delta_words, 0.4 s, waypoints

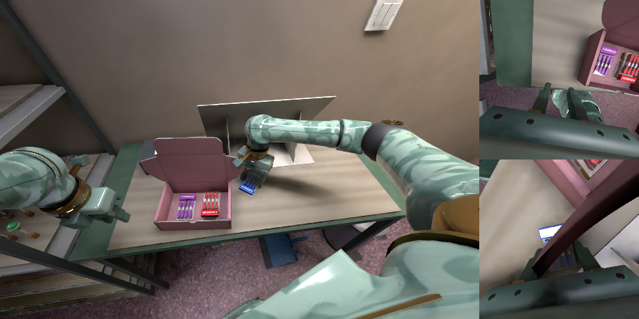R 42 510 369, -8 99 -13, -88 -1 48, 59. L -303 416 188, 8 99 14, 100 -9 2, 32. Base. Head -27 47. Camera 541, 0 73 68, 100 0 0

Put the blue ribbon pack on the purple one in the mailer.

R down 1 near 1 tipaway 0 close 6 L right 0 B500500500 E501500
